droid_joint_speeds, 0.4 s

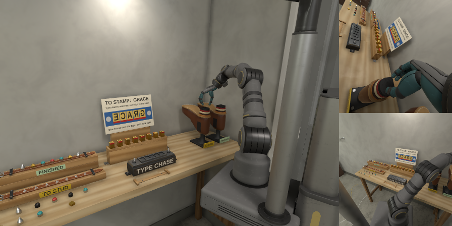R joints 62 30 14 65 30 77 -80, 433 -321 266, 1 0 -100, 91 42 1, 27, tips 12 20 105, 18 60 106, 4 61 106. Torso joints 494. Base. Camera -126 769 527, 59 -77 -26, -79 -61 2

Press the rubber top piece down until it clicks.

[0.20, -0.61, 0.00, 0.56, 0.15, 0.12, -0.11, 0.00, 0.001, -0.046, -0.005, 0.000, 0.046, -0.007, 0.000, 0.045, -0.003, 0.001, 0.000, 0.000, 0.000]
